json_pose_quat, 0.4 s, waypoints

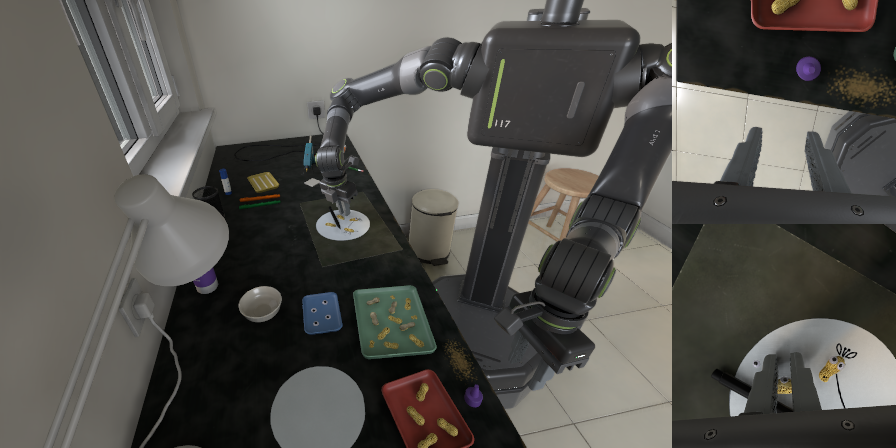R 196 -475 18, -25 7 -97, 26 97 0, 11. L 638 54 103, 6 -3 -100, -76 -65 -2, 39. Camera 1056 -58 632, -73 -38 -57, -43 90 -5
{"right": {"position": [0.196, -0.475, 0.018], "rotation": [0.129, -0.129, -0.983, -0.018], "gripper": 0.011}, "left": {"position": [0.638, 0.054, 0.103], "rotation": [0.003, 0.906, -0.421, 0.033], "gripper": 0.039}}

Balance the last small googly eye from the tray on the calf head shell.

{"right": {"position": [0.203, -0.479, 0.018], "rotation": [0.178, -0.128, -0.975, -0.024]}}
